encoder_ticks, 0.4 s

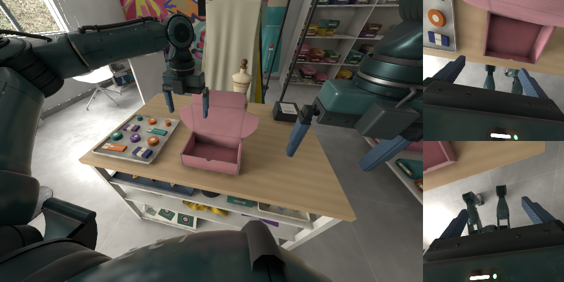R joints 121 41 -88 119 -58 98 -100, 328 -130 293, 0 0 -100, 0 -100 0, 110. L joints 110 43 -96 92 105 -97 50, 484 210 240, 0 0 -100, 0 -100 0, 110. Torso joints 297. Base. Head 16 42. Camera 110 23 481, 71 20 -67, 27 -96 0
3424,2518,1050,3400,1383,3164,913,110,3303,2532,958,3096,3246,939,2614,110,297,0,0,2048,2228,2529

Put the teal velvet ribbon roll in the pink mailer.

3424,2518,1050,3400,1383,3164,914,110,3304,2532,958,3097,3246,939,2615,110,297,16,60,2068,2228,2529
